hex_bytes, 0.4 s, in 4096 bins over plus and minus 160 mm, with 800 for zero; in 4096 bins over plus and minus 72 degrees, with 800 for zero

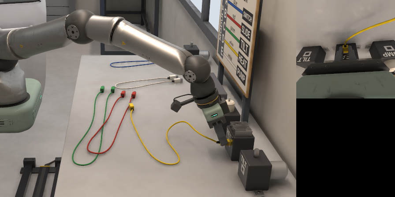R 224 593 1133, 40 92 1, -6 2 100, 16. Base. Camera 643, 1 39 92, 100 -3 0

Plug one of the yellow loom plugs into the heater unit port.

7FE7FE7EB8037FA802B83800800800
